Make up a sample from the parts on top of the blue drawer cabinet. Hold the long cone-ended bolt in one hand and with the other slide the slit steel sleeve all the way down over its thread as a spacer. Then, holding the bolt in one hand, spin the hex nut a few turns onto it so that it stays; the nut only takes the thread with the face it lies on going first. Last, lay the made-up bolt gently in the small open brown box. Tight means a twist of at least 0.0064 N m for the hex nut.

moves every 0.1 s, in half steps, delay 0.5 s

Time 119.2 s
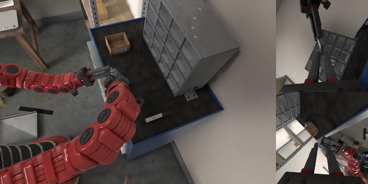C564 R485640337480560578447560440024e462619257 L482648347588453504546582465012e374665345

hold
R497498500500502500493
R497498500500502500504
hold
hold
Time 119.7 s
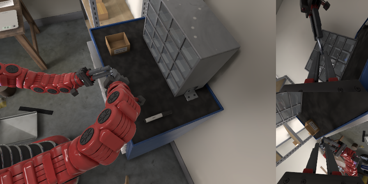C564 R485640337480559578448560440019e462619257 L482648347588453504546582465012e374665345

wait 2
R499496498490526536500
R499496498482554570500
R499496498474576599500
R496498498473582605500
R497498500473584608500
R497498500473584608500
R499498498473582608500
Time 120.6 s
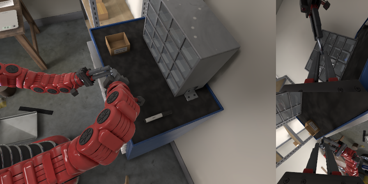C564 R485640337480560578443557441019e462619257 L482648347588453504546582465012e374665345

R499498498473582608500
R499498498473582608500
R497498500473584608500
R497498500473584608500
R497496500473582608500
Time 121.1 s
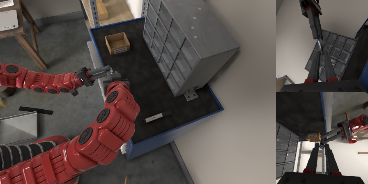C564 R485640337480560578403476494018e462619257 L482647347588453504546582465012e374665345

R497496500473582608500
R497496500473582608500
R498498497473584608507
R496498498473584608505
R496498498473584608500
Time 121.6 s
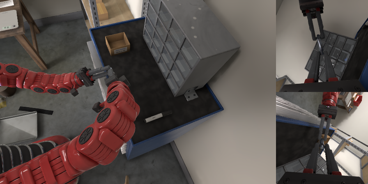C564 R485640337480560578456424547018e462618256 L482648347588453504546582465012e374665345

R497496500475580604500
R497496500480564585500
R499496498508478471500 L499496498500500500500
hold
L497498500
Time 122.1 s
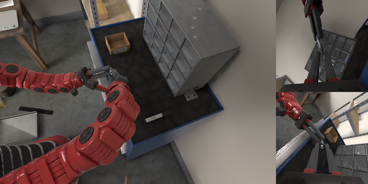C564 R485640337480560578561446558017e462615255 L482648347588453504546582465012e374665345

hold
R499498498
R499498498498506504500
R499498498494516518500
R499498498491524530500
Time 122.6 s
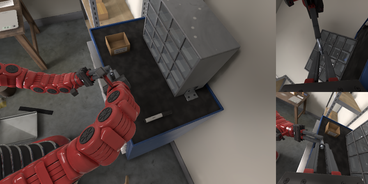C564 R485640337480560578578462549017e462615254 L482648347588453504545582465012e374665345

R499498498491530537500
R499498498490532539500 L498496497
R499496498490532539500
R499496498492528535500
R499498498494522528500
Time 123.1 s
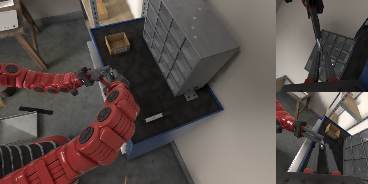C564 R484641337480560577577461550017e462614254 L482648347588453504545582465012e374665345

R497498500502496496500
L497496500
hold
hold
hold
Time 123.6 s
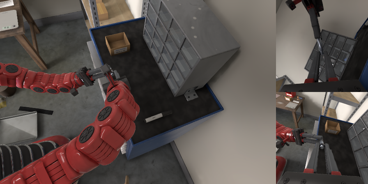C564 R485640337480560577594488533017e462613253 L482648347588453504545582465012e374665345

R498498497499500498490 L498498497500500500512
hold
hold
hold
L499496498498500501500
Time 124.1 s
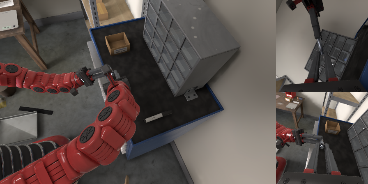C564 R485641338480560577592484536017e462613254 L482648347588453504545582465012e374665345

L503492490490498503500
L508484484481496505500e499514476
L510476477474494505500
L509472475475496507500
R499496498 L505478481482498504500
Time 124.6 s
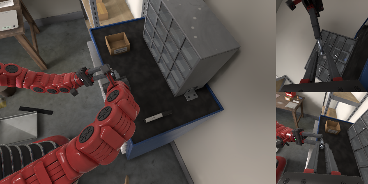C564 R485641337480561577592484536016e462613254 L482648347588453504545582465024e373665345

hold
L499496496
R497498500 L497498500501500502476
hold
hold
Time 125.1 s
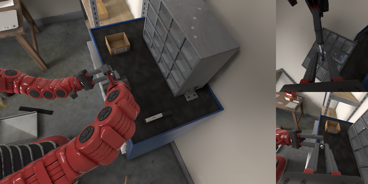C564 R485641337480561577592484536016e462613254 L484644343590458515544577453024e373669339

L499498498
R498498497
hold
hold
hold
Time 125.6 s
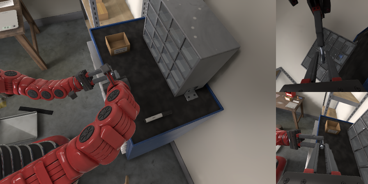C564 R485641337480561577592484536016e462613254 L484643342590459515543577453014e373669339

hold
hold
R497496500500500500516
hold
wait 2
R499494493
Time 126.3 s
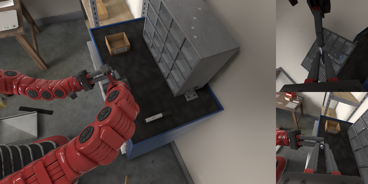C564 R485641337480560577592484536016e462614254 L484644342590459515543577453012e373669339

R502490486
R504480476
R507472467
R508470465 L500502510494494499500
R506476472e511478476 L504512530484484502500
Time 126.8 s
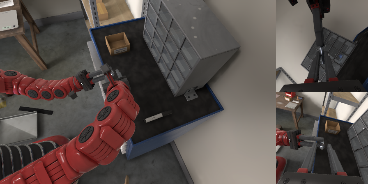C564 R485640337480560577592484536032e462613254 L484644342590459515543577453012e373669339

R502484483e511476481 L510520551474474503500
R500490487e506478482 L514520560464466503500
Re504482486 L516518562461462503500
R497496492 L513518561457460503500
R498494494 L513514558456462502500
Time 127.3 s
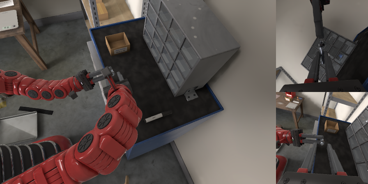C564 R486636332481560577592484536032e463612251 L485644343590459517544576452012e373669339

R499492496 L512516557453464502500
R499492496 L509512557453466502500
L508514555453466502500
R499494496 L506510556452468500500
R498494497 L505510555450468501500
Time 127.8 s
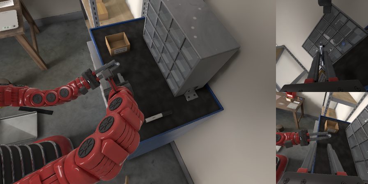C564 R487635329480560577592484536032e464608247 L488649358580472553557562446012e383675323

R499494496498502501500 L503508556449470500500
R498494497 L504508553447474501500
L501504553447474501500
R498494497 L500504551447478501500
L497500551446480499500
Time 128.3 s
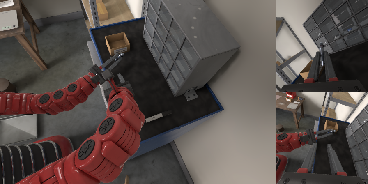C564 R487634329480560577592484536032e464608246 L491653371564496576571542443012e398669314

R498494497 L496502549444482501500
R498496497 L494498548444484503500
R498496497 L492500545444486506500
R498496497 L489496544444490506500
R498494497e503488495 L489494541443492509500
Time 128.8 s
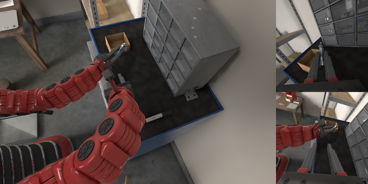C564 R488633328481561577592485535032e464607246 L491655382549528582581520445012e413656315

Re504482492 L484490541443494509500
L483490536443498512500
R496494498e505484493 L480492533444500513500
R498496497500502500500e504486492 L478490530445502518500
R498496497e505488493 L476492524451504518500
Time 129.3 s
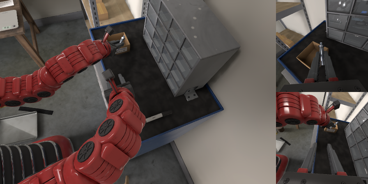C564 R488632328481561577592485535032e464607245 L490656392540562568586500449012e423637327

Re503494498 L475496517461504515500
L481500508475502510500
hold
L496496501496500501500
R498498497 L499496498
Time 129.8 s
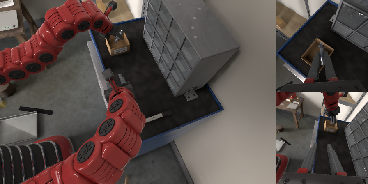C564 R488632327481561577593485535032e464603243 L487655400530588537587491452012e427612350

hold
hold
hold
hold
hold
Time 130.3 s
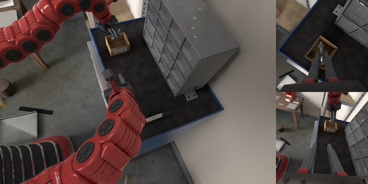C564 R488632327481561577593485535032e464603243 L485655401526593527587489453012e426605357

hold
L502508499
L504518502
L505532503
L502538503
L502544503
L501546502
L500548500
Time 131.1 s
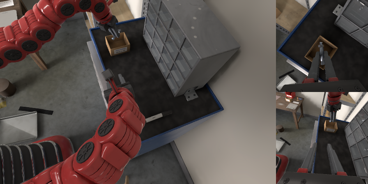C564 R488632327481561577593485535032e464603243 L485657401526593527587489453012e426605358

L499548498
L499542498
L499534498
L498524497
L496516498
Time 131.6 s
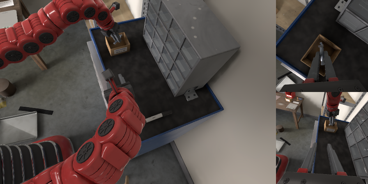C564 R488632327481561577593485535032e464603243 L486667402526593527587489453012e426610358

L497508500
L497504500500500500510
hold
hold
hold
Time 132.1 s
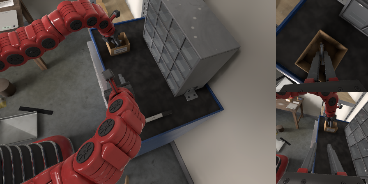C564 R488632327481561577593485535032e464603243 L486675402526593527587489453012e426615357

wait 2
L498486497
L495472494
L491446492
L486426488500500500503
L486402488
L482394484500500500513
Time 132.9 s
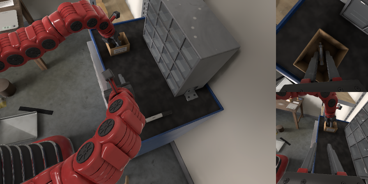C564 R488632327481561577593485535032e464603243 L486675402526593527587489453022e426615358

L471396477
L461414470498500501510
L458442469
L463468476e484488490
L470484481e477482493
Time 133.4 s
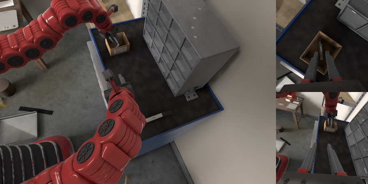C564 R488632327481561577593485535032e464603243 L484662400527592527587488452032e425611356

L471486482e470478491
L470482481e469480489
R498496497 L476484486e481488495
L487492493500500500500e491494502
hold
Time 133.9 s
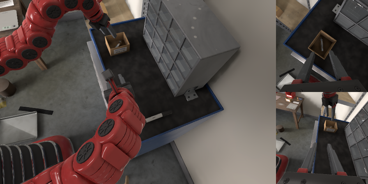C564 R488632327481561577593485535032e464603243 L477648395527592527587488452045e423609353

hold
hold
hold
hold
R498498497
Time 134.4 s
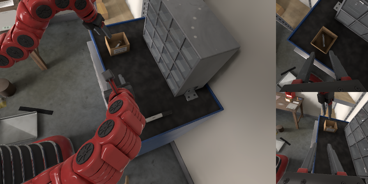C564 R488632327481561577593485535032e464603243 L473646391527593527587489452045e418606350

L499498498
hold
hold
hold
hold
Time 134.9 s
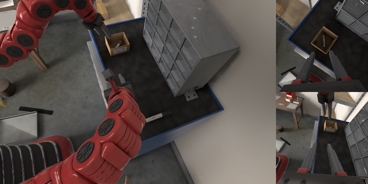C564 R488632327481561577593485535032e464603243 L473646392527593527587489452045e418606351

hold
hold
hold
hold
hold
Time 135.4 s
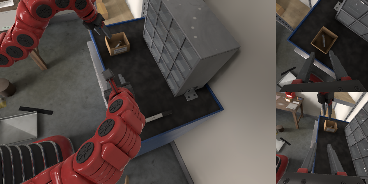C564 R488632327481561577593485535032e464603243 L473646392527593527587489452045e418606351

done
